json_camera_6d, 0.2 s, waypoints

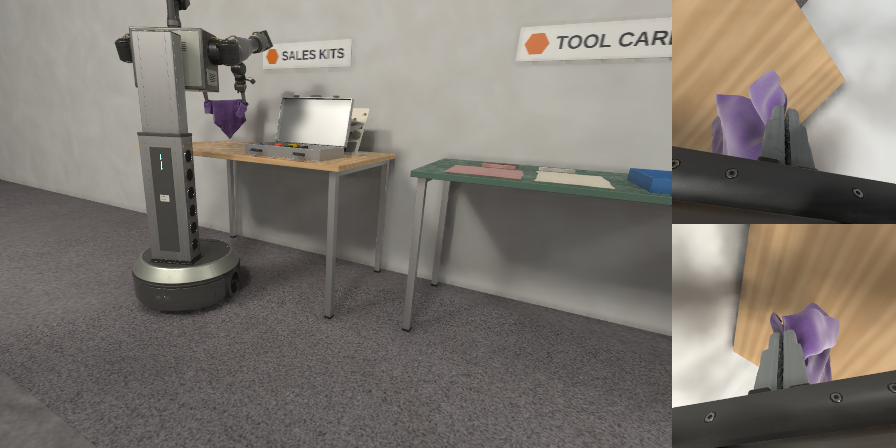R -613 -821 2402, 0 76 66, 7 65 -75, 2. L -870 -837 2423, 0 76 65, -7 -65 75, 2. Base. Camera 1007, 4 -96 -28
{"right": {"position": [-0.613, -0.821, 2.402], "rotation": [0.998, -0.046, 0.047, 0.066, 0.654, -0.754], "gripper": 0.002}, "left": {"position": [-0.870, -0.837, 2.423], "rotation": [-0.997, 0.047, -0.054, -0.072, -0.653, 0.754], "gripper": 0.002}, "base": [0.000, 0.000, 0.000]}

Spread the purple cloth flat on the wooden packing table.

{"right": {"position": [-0.614, -0.774, 2.385], "rotation": [0.998, -0.043, 0.053, 0.068, 0.610, -0.789], "gripper": 0.000}, "left": {"position": [-0.872, -0.790, 2.405], "rotation": [-0.997, 0.040, -0.059, -0.071, -0.609, 0.790], "gripper": 0.006}, "base": [0.000, 0.000, 0.000]}
